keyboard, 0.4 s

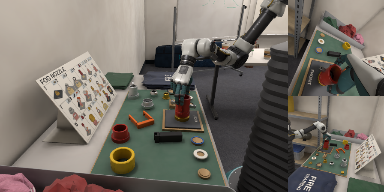R 163 363 760, 0 100 2, -51 1 -86, 71, tips 15 3 125, 24 90 125, 7 90 125, -10 40 66, -22 40 59. Base. Camera 490, -1 42 91, 100 2 0

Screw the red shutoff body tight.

> d1 q45 x30 thumb 0 11 0 index 0 -11 0 middle 0 -12 0 little 1 -1 1
